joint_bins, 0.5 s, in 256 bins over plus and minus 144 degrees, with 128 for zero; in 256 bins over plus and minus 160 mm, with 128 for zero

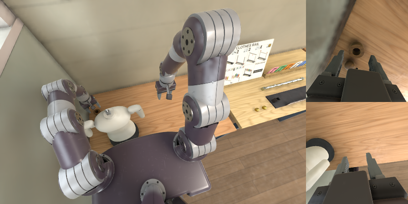R joints -1 19 1 133 0 25 0, 362 -181 309, 3 0 -100, 2 -100 0, 48. L joints 14 69 15 64 0 32 6, 531 305 75, 0 0 -100, 34 -94 0, 68. Torso joints 749. Base. Camera 7 -17 908, 48 -13 -87, -27 -96 0

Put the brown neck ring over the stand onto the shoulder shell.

128 128 128 128 128 128 128 131 128 135 128 123 128 127 128 184 128 128 128 128
